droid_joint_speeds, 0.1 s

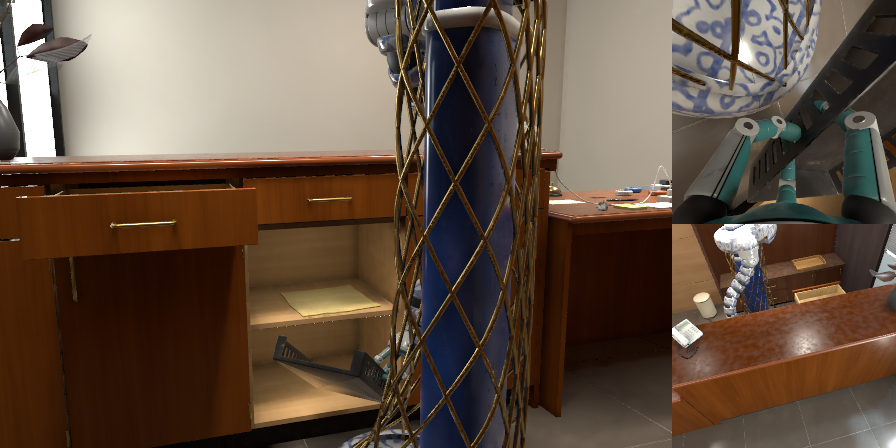R joints -69 -19 6 21 4 3 76, 156 -226 342, 22 59 -77, 97 -7 22, 43, tips 0 12 127, 29 26 147, -29 25 147. Torso joints 483. Camera -393 1058 1012, 47 -87 -16, -88 -48 -1

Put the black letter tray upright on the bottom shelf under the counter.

[0.00, -0.01, 0.01, 0.01, 0.05, -0.01, -0.03, 0.71, 0.000, 0.000, 0.000, 0.000, 0.000, 0.000, 0.000, 0.000, 0.000, -0.082]
